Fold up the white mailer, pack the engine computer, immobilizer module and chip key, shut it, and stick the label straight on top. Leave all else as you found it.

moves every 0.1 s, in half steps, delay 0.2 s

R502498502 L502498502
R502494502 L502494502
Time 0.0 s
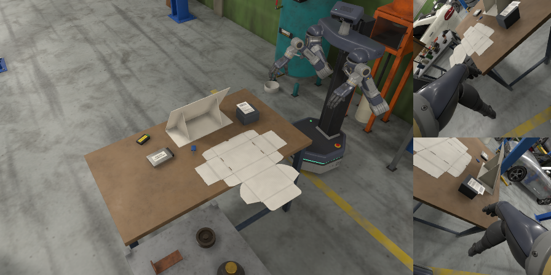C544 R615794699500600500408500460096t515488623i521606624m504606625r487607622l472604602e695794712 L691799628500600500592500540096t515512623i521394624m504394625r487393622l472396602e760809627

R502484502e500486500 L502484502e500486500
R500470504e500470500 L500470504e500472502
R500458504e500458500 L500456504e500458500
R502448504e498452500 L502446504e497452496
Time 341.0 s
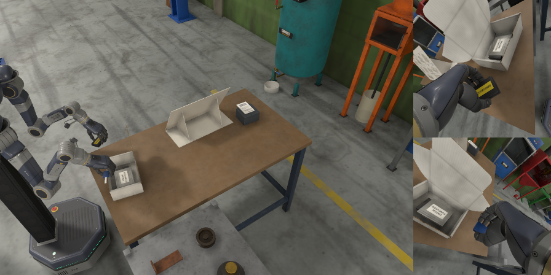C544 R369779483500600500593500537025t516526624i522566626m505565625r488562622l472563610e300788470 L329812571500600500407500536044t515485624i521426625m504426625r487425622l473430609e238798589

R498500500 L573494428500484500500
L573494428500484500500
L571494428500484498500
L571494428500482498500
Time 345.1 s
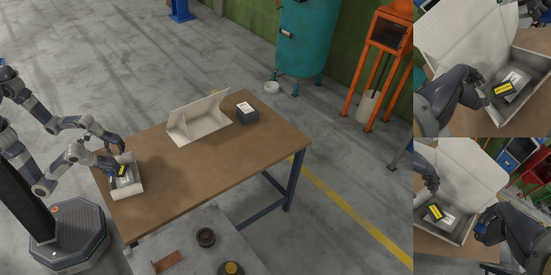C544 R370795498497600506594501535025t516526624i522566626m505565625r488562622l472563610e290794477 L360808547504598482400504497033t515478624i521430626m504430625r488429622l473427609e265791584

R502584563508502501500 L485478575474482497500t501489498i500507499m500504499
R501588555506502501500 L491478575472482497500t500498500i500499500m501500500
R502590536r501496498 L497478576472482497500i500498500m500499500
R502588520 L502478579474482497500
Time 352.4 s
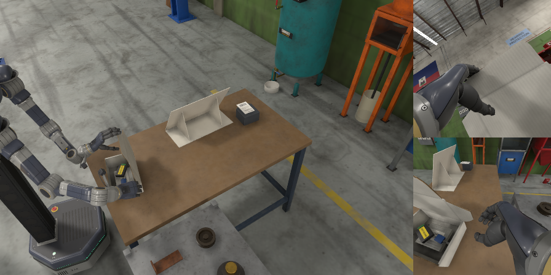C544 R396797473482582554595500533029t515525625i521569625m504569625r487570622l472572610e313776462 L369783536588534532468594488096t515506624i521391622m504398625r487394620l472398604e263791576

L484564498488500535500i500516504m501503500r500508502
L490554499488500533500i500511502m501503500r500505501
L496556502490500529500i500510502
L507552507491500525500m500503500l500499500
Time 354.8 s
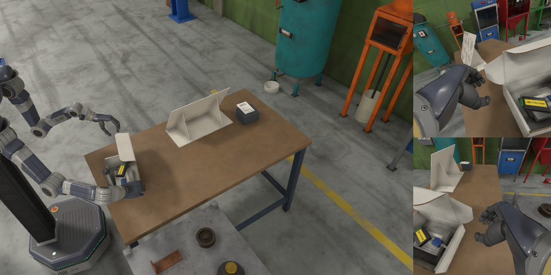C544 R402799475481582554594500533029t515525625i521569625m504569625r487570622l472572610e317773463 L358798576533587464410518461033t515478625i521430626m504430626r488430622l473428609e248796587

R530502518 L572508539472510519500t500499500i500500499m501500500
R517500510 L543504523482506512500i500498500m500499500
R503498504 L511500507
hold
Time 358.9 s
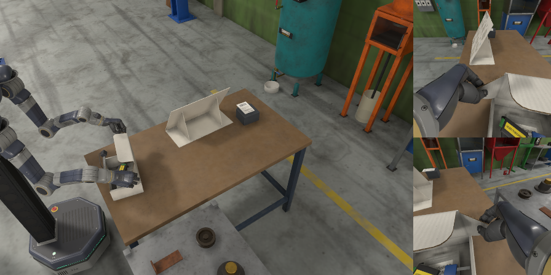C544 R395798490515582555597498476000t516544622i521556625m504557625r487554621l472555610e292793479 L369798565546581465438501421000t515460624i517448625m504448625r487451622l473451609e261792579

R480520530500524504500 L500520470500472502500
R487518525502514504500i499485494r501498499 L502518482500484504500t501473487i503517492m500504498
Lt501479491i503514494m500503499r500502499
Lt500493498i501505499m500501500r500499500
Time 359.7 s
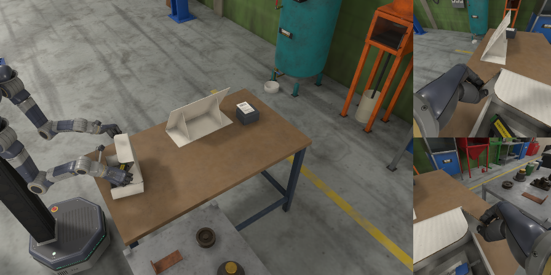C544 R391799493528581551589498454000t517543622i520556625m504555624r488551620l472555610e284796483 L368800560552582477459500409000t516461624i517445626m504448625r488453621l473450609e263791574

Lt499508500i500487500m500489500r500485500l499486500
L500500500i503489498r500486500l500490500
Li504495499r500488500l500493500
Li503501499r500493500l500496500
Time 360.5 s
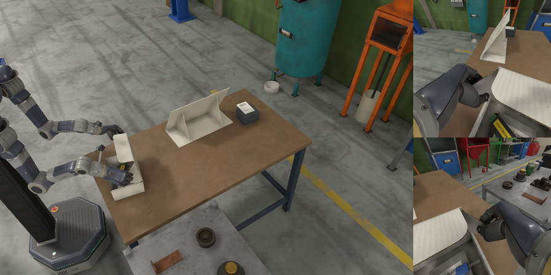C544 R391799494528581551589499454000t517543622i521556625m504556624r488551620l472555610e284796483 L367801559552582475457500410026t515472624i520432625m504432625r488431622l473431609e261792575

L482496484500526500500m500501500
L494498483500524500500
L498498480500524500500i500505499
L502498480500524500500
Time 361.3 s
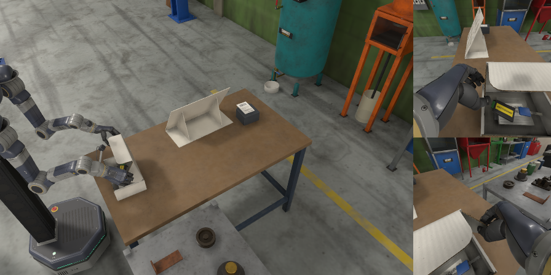C544 R391800494527581551589499454000t515543622i519556624m504556624r488552620l472555610e284796483 L361800552539582458427500432037t516479624i520424625m504428625r488428622l473427609e255794580

L513498479500526500500t501472492i501515497m500506498
Rt501518492i501482493m500497499 L513500479498526500500t501477493i501515497
Ri502483493m500499499 L512500481498526500500t501484496m500503500r500502500l500501500
L508498483t501492498i502514498m500500501l500502500
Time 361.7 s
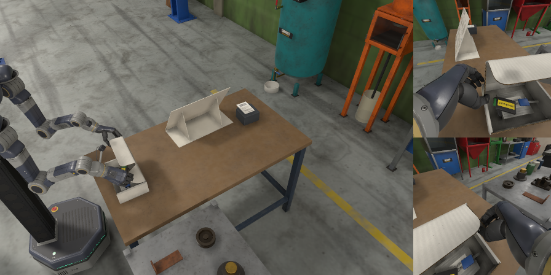C544 R391800494528581551589499454000t518543622i518558625m504554623r488551620l472555610e284796483 L362800549531582452416500445026t516469623i519421626m504433623r488431622l473429609e257794580

Rt496517492m500498499 L502500486t500496499i503512499m500498501
L493498493498494500500t499498499i503510499m500497501
L486496502498480500500t498500500i503509500
L485494510498472500500t499501500i503507500m500498501
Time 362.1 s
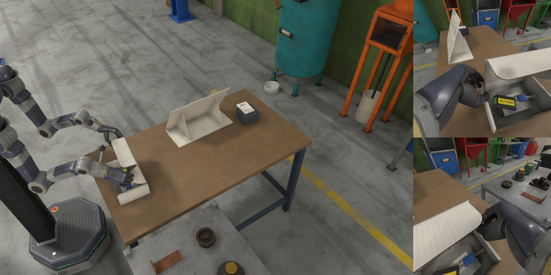C544 R391800493528582550588499453000t521543622i521560625m504552622r488551620l472555610e284796483 L363800549528582451413500450027t517470623i518421625m504433624r488433622l473431609e257794581

Rt493517492i498482493m500498499 L484492516500470500500t500501500
L489492523500470498500r500502500l500502500
R495504509500496502500 L495496526500468500500t499506501m500498500r500495500l500495500
L498498530500466500500
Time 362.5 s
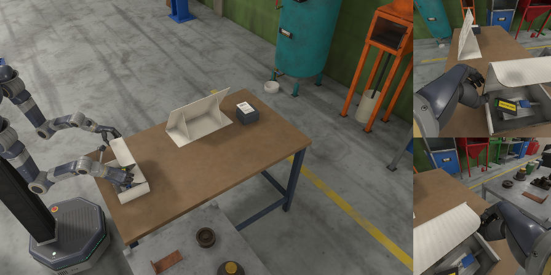C544 R391800494527582551589499454000t518543622i521558625m504553623r488551620l472555610e284796483 L361799551538582457425500433027t516472624i521428625m504431625r488433622l473431609e255794579

L503498527500468500500t500498501i500504500m500504500r500501500l500501500
L524496519500468500500i500505500e531486474
L543492509500468500500t500494500i500505500m500505500r500505500
L532492502500476500500t500495500i500505500m500505500r500505500l500505500
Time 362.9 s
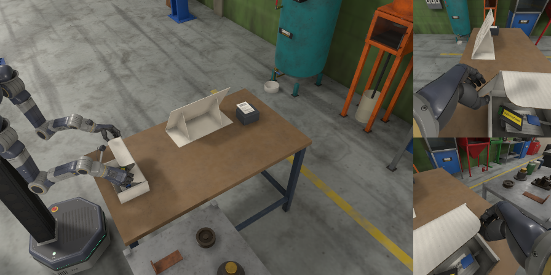C544 R391800494527582551589499454000t518543622i521558625m504553623r488551620l472555610e284796483 L362798557548582468444500417028t515474625i521431625m504432625r488431622l473430609e258793576

L512494501500484500500i500505500r500504500
L500496502500492500500t500496499i500501500m499500500r500504500l500505500
R495504505 Lt502488496i500504498m500500499r500503500
Rt496517492m501495498 Lt501497499i500501500m500501500r500501500l499500500
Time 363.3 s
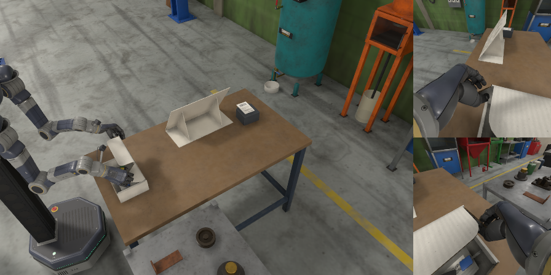C544 R391800495527582551589499455000t517543622i521557625m504554623r488551620l472555610e284796483 L368797558552582476458500409018t514471625i521437625m504438625r488437622l473435609e264790572

Lt501500500i500503500m500504500r500504500l499504500
Li500502501r500505500l500506500
Li500504500m500505500r500505500
Lt500501500i500504500m500505500r500505500l500506500
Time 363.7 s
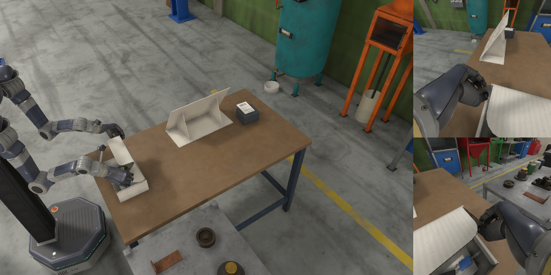C544 R391800495527582551589499455000t517543623i521557625m504554623r488551620l472555610e284796483 L368797558552582476458500409013t515468624i521440625m504439625r488441622l472439610e264790572

Li500505500m500505500r500505500l500505500
Li500505500m500505500r500504500
Li500505500m500505500
Lt500495499i500502499m500501499
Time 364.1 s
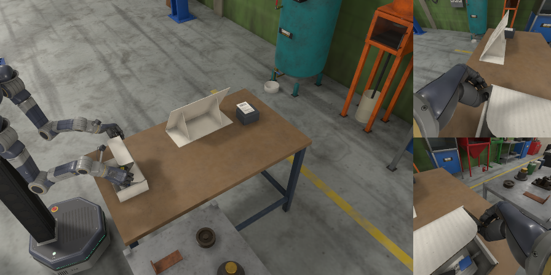C544 R391800495527582551589499455000t517543623i521557625m504554623r488551620l472555610e284796483 L368797558552582476458500409009t515469624i521445625m504445625r488447622l472446610e264790572

Lt501483495i499507497m500503498
Lt503474490i499512494m501505497r500504500l500503500
L498502504t503473489i499512495m501506497r501504498
Rt495517492 L498514504i499510496r501506497
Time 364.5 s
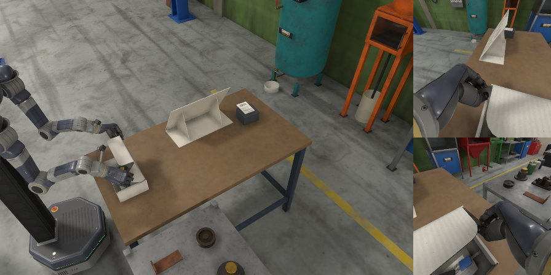C544 R391800495527582551589499455000t517543623i521557625m504554623r488551620l472555610e284796483 L368797558552582476458500409000t515465623i521451624m504449624r487448622l473447610e264790572

L498524504
L498524504m500504498r500503499
L500524504i498510495
hold
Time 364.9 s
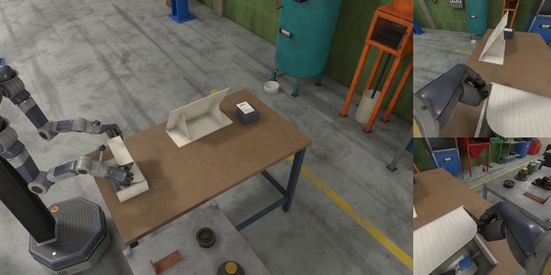C544 R391800495527582551589499455000t516543623i521557625m504554623r488551620l472555610e284796483 L368798557553581475458500409000t516464623i521452624m505451623r488451621l473450610e263790573

hold
hold
hold
Rt496513494i500488495m500496498
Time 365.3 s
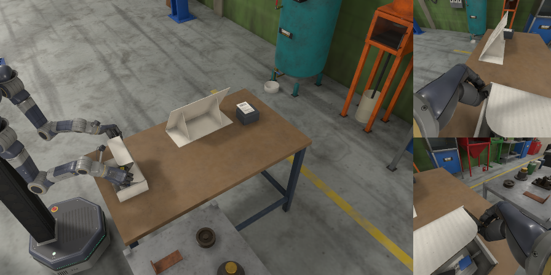C544 R391800495526582551589499455000t516543623i521557625m504554623r488551620l472555610e284796483 L368798557553581475458500409000t516464623i519451624m505451623r488451621l473450609e263790573

Rt498505498i500496498m500499499
Rt500499500i500501500m500501500r500501500l500501500
Rt500498500i499502500m500502500r500503500l500503500
Rt499497500i500503500m500503500r500504500l500504500
Rt499496500i500504500m500504500r500505500l500505500
Rt499492501i500506500m500508501r500509501l499510500
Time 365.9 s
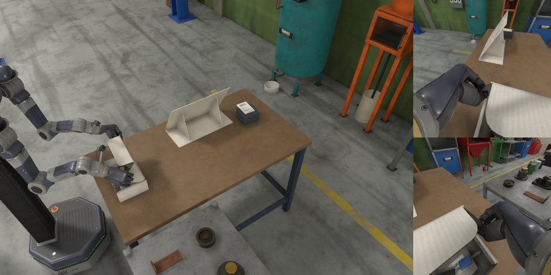C544 R391801495526582551589500455002t517540623i521559625m504556623r488553620l472557610e284796483 L368798557553581475458500409000t516464623i519451624m505451623r488451621l473450609e263790573

Rt499492501i500506501m500508502r499509501l500507500
Rt499494501i500505501m500507502l500505500
Rt500496501i500503501m500505502r500503501
R496500500500498500500t500494501i500505500m500507501r500506501l500505500
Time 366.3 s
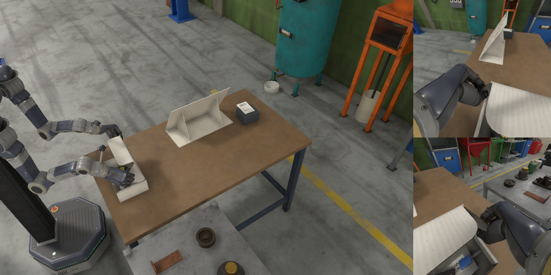C544 R391801495526582551589500455018t515532624i521566625m504565625r488563621l472566610e284796483 L368798557553581475458500409000t517464623i519451624m505451623r488452621l473450609e263790573

R475496491500484500500t500492500i500507499m500506500r500508500l500507500
R454494484500472500500i500507499m500503499r500506500
R459494491500470500500t500496500m500500499
R477498505500474500500
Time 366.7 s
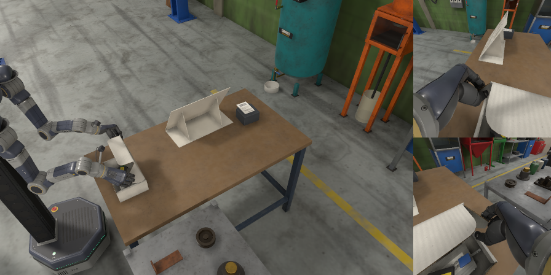C544 R387800493522582553593500462034t515525624i521575625m504573626r487570621l472572610e282796483 L368798557553581475458500409000t517464623i519451624m505451623r488452621l473450609e263790573

R486500512500476500500i500498500m500499500
R488500515500476500500i500496500
R492498515500476500500i500495500
R494498517500478500500i500495500
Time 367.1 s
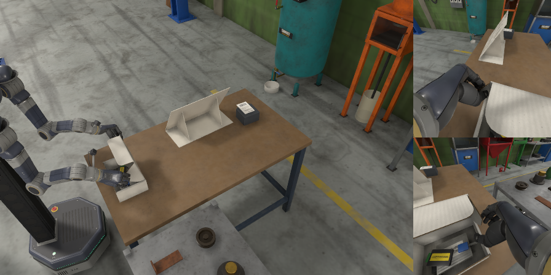C544 R381800494511582557598500481038t515522624i521578625m504572625r488571622l472573610e283796482 L368798557553581475458500409000t517463623i519451624m505451623r488452621l473450609e263790573

R494500519500478500500i500495500
R494500519500476500500i500495500
R496500518500476502500i500495500
R500498518500476500500
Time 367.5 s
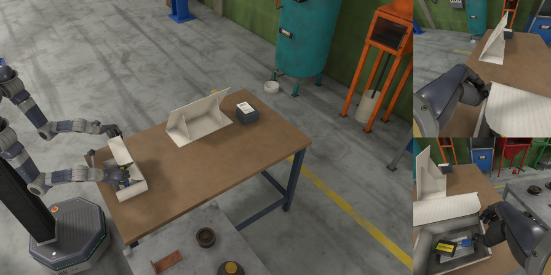C544 R380800497501582558600499498036t515522624i521575625m504572625r488571622l472573610e286795480 L368798557553581475458500409000t517463623i519451624m505451623r488452621l473450609e263790573

R502500520500476500500
R502500520500478500500
R500500514
R499500506500496500500i501500500 Lt501481493i500508496m500503499
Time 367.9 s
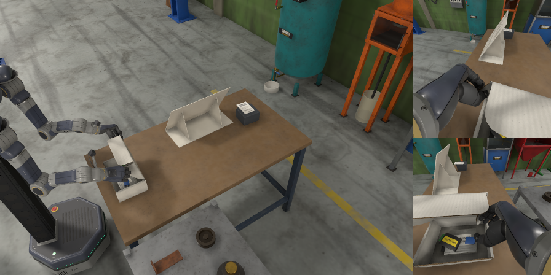C544 R379800501491582557599500516034t515522624i520571625m504571625r488571622l472573610e291793478 L368798557553581475458500409000t517463623i519451624m505451623r488452621l473450609e263790573

Ri501501500 Lt500493498i500503499m500501500r500501500
Ri501502500 Lt500501500i500499500m500499500r500499500l500499500
Lt499502500i500498500m500498500r500497500l500497500
Ri500502500 Lt499503500i500497500m500496500r500496500l500496500
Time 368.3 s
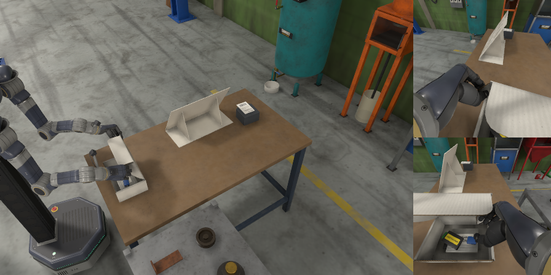C544 R379800502489582557598500520034t515522625i521571625m504571625r488571622l472573610e292793478 L368799557553581476458500409000t518464623i519450624m505451623r488452621l473450609e263790573

Ri500502500 Lt499504500i500497500m500496500r500495500l500495500
R496498502i500502500 Lt499511500i500484500m500485501r500483501l499483500
Lt499508501i501481500m500485502r500485500l500484500
Lt499505501i502482500r500490500
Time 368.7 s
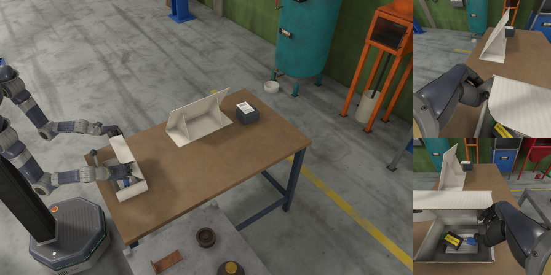C544 R380800502489582557598500520035t515522625i521573625m504571625r488571622l472573610e292793478 L368801558552582476458500409008t517468623i519445624m505445623r488446621l473445609e263791573

Li502495501m499495501r500494500l500494500
R500498496t500495500i500506500m500505500r500505500l500505500 L496498503t499503500i501500501m499496500r500494500l500495500
R512496471500492500500t500492500i500511500m500508500r500508500l500508500 L485496504500510500500t499505500i500500501m500494500r500493500l500493500
R527492443500484500500i500511500r500507500 L475494507500522500500i500498500m500495500
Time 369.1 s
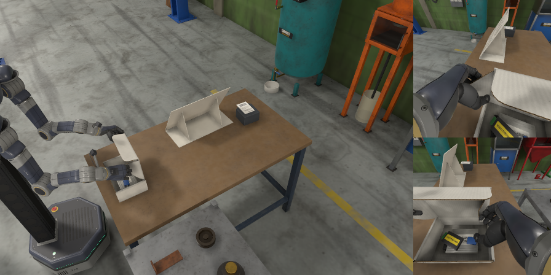C544 R380800502489582557598500520036t515522625i521573625m504572625r488572622l472574610e292793478 L368801558552582476458500409031t516475624i521427625m504431625r488431621l473429610e263791573

R543488431498476500500i500508500 L471492509500528500500t500503500
R552484436498472500500 L471490509500528500500
R562484455498468500500i500497500 L471492509500528500500
R564484474498470498500i500494500 L472492511498528498500t500504500i500496500m500496500r500496500l500497500
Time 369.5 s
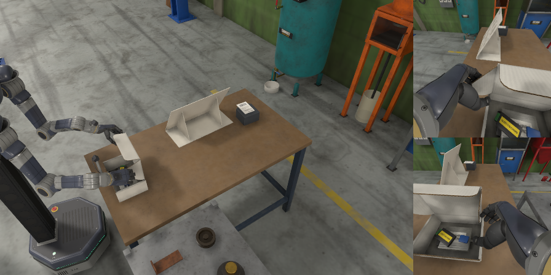C544 R387798490481582554594500533053t515515625i521586625m504579625r488579622l472581610e306785470 L363799559547582468444500417039t515480624i521426625m504426625r487426621l473423610e256794577

R539488491498482498500i500494500 L483494520498530500500t500505500i500495500m500495500r500495500l500495500
R510496499 L498496530500532500500
R496500502500500500500 L504496533500534500500
L506494533500536500500t500501500
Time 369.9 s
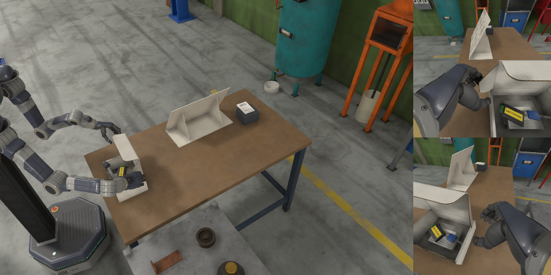C544 R397796484472582549587500550051t515514625i521580625m504579625r488579622l472581610e319773465 L359798561539582458427500432047t515484624i521422625m504422625r487422621l473419610e252795581

L511494529500536500500
L513496526500534500500
L515496522500534500500
L520494519500536498500
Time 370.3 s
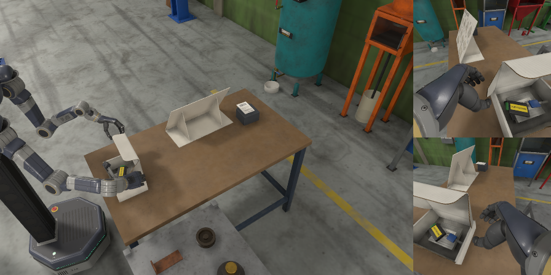C544 R397796484472582550587500549050t515514625i521579625m504579625r488579622l472581610e318773465 L361797567526582449412499453050t515485624i521421625m504421625r487421621l473418610e256794584

L520494515500536498500
L518494514502532500500
L511494509502520500500
hold
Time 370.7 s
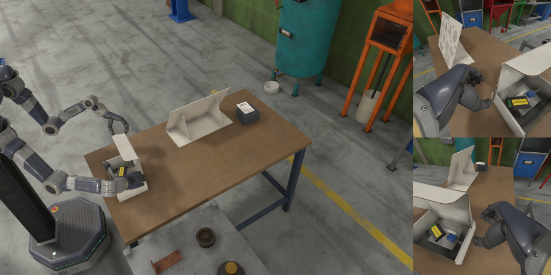C544 R397796484472582550587500549050t515514625i521579625m504579625r488579622l472581610e318774465 L365797571512582444402500478050t515485624i521421625m504421625r487421621l473418610e265791587

hold
hold
hold
hold
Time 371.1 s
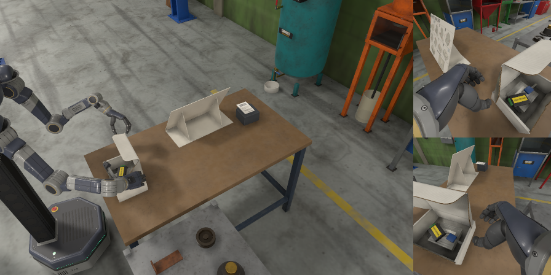C544 R397796484472582550587500549050t515514625i521579625m504579625r488579622l472581610e318774465 L366796571509582444401500484050t515485624i521421625m504421625r487421621l473418610e267790587

L498498502
L496498502
R496496502
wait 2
R511496528500486500500t500499500i500501500m500501500r500502500l500502500 L506496501500486500500t500502500i500499500m500498500r500498500l500499500
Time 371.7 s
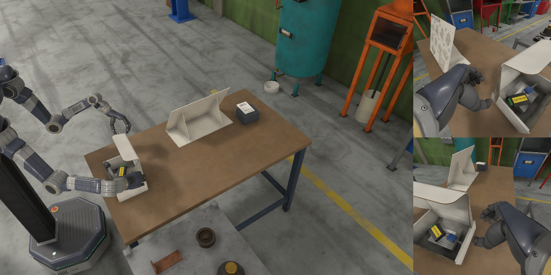C544 R397796484472582550587500549050t515514625i521579625m504579625r488579622l472581610e318774465 L366796571509582444401500484050t515485624i521421625m504421625r487421621l473418610e267790587

R524494553500472500500 L514492500500474500500
R529492562498472500500m500501500 L519492492500486500500i500499500m500499500
R527494560498478498500t500499500i500501500 L522494485500502500500
R513494558498484498500 L516496468500506500500
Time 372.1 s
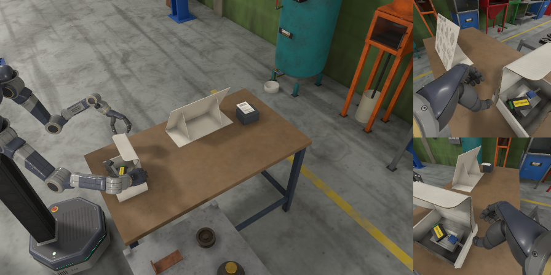C544 R400795491465582546580500560052t515514624i521580625m504580625r488581622l472583610e326765467 L369795571515583446404500473052t515487624i521420625m504419625r487419621l473417610e267790586

R495496556498488498500 L508498453
R478496546 L500498448
R471496537500498500500 L498498449t501500500
R476498533e485522506 L504498454
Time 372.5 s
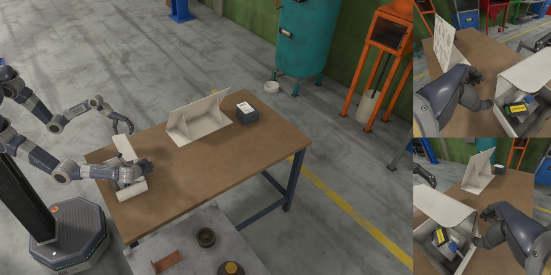C544 R403795503461583540572500569053t514512624i521581625m504580625r488581622l472583610e329764472 L372795563513583445403499476053t514487624i521420625m504419625r487419621l473417610e270789584

R484498532t502500500 L511498459500500498500t503500500
R489498525 L514498467
R492498517t503501500 L513498475
R495498509 L513498479t504500501
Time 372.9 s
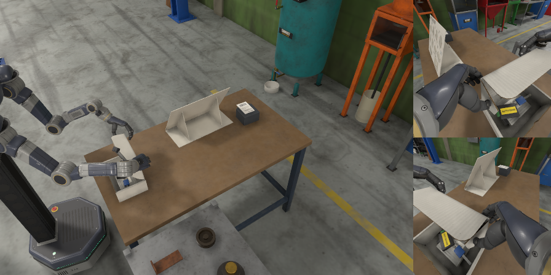C544 R399795510461583540572500570054t513512624i521581625m504580625r488581622l472583610e326768474 L374795554513583445403500476053t513487624i521420625m504419625r487419621l473417610e271788582

Rt504501500 L512498483t505500501
L509498491
hold
Lt503498500
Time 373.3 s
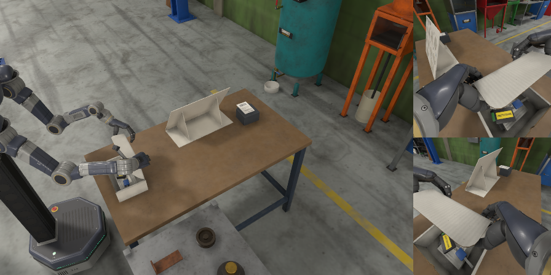C544 R398795511461583540572500570053t515512624i521581625m504580625r488581622l472583610e326768474 L377795549513583445403500476054t515489625i521420625m504419625r487419621l473417610e274786580

hold
Rt502501500
Lt502498500
R498498500t501502500i500499500r500497500l500497500 L496498503t501498500i500501500r500503500l500503500
R501494488m500499500r500499500l500499500 L484494514t500494499i500503500m500502500r500506500l500506500
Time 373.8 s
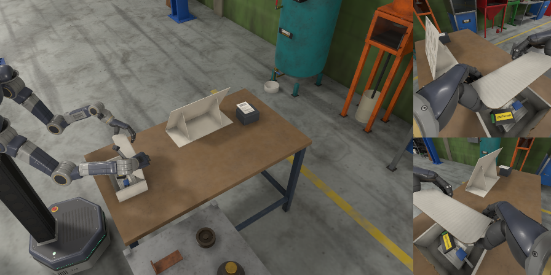C544 R398795511461583540572500569053t515513624i521581625m504580625r488581622l472583610e326768474 L378795549514583445403500476054t516488625i521420625m504419625r487419621l473417610e274786580

R503492474m501500500 L473494523500500502500t500499500i501500500m500501500r500499500l500499500
R493500471498500504500m501500500r500501500 L468502516497500506500i500499500r500497500
R481512475493500507500t501497500i500503500m500503500r500504500l500504500 L467512504497500510500t500504500i500495500m500496500r500494500l500494500
R472524482491500511500 L469526492496500514500t501504500
